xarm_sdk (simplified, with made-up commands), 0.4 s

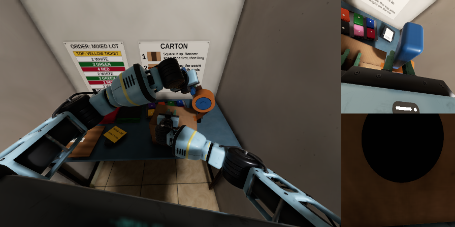R 613 83 205, 98 -6 -18, 6 100 0, 30. L 593 -10 391, 75 -35 -56, -5 -87 49, 22. Base. Head 9 41. Camera 92 12 650, 74 11 -66, 15 -99 0
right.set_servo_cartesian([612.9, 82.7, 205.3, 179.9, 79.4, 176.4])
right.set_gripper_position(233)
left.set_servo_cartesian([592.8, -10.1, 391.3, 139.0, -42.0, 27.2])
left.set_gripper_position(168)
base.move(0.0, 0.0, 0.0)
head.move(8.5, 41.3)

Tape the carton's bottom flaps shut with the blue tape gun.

right.set_servo_cartesian([612.8, 80.5, 200.0, 181.7, 78.4, 178.2])
left.set_servo_cartesian([598.4, 68.7, 376.0, 129.4, -37.0, 33.7])
left.set_gripper_position(0)
base.move(0.0, -0.1, 0.0)
head.move(8.7, 41.4)
